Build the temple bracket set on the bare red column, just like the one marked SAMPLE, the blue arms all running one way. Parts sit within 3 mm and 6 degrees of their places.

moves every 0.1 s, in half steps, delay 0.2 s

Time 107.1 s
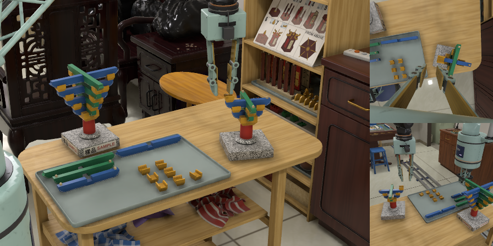C526 R526672666501600501596499527039e475507594

R461574430496478502500
R463580433496478502500
R463582435496478502500
R464580439498480500500
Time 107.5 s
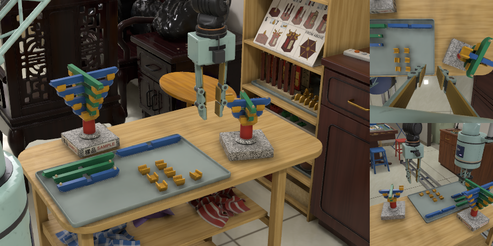C526 R518685653501600501591499541039e475506593

R468578445498482500500
R471576451498484500500
R480566464500488500500
R485554475
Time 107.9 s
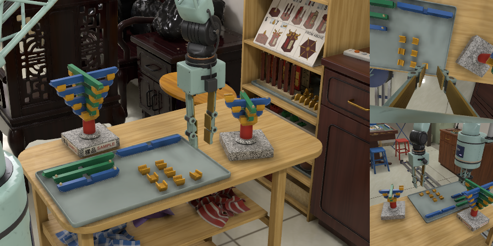C526 R510704639500600500583500555039e479514597

R495538488
R498524496
R500512500
hold
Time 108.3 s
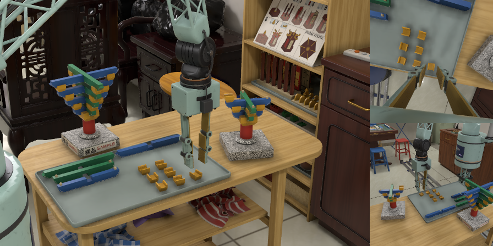C526 R507714635500600501581499558039e481519599

hold
hold
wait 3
R500510500500498500500
R500520500500496500500
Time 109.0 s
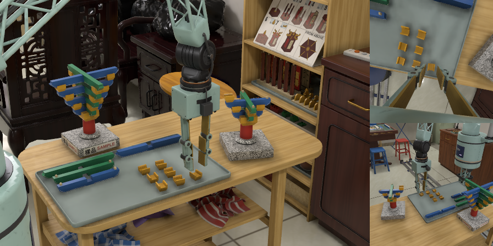C526 R507715635500600500581500558039e481521599

R500534500500496500500
R500538500
R500534500
R502520500500500500500
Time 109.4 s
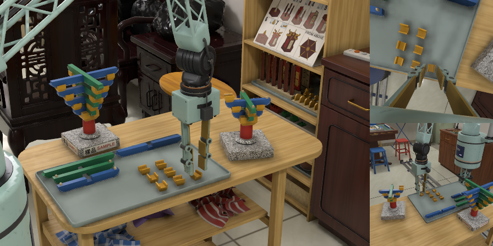C526 R507721634500600500580500560039e483526601

R500508500
hold
hold
R500498498500500500460
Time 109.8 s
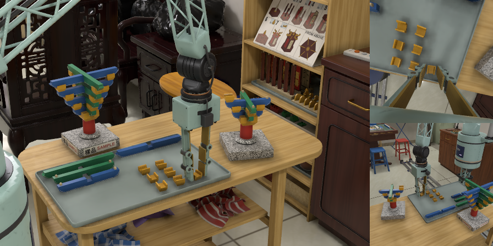C526 R507724635500600500580500560039e484529602

hold
R500500500
hold
hold
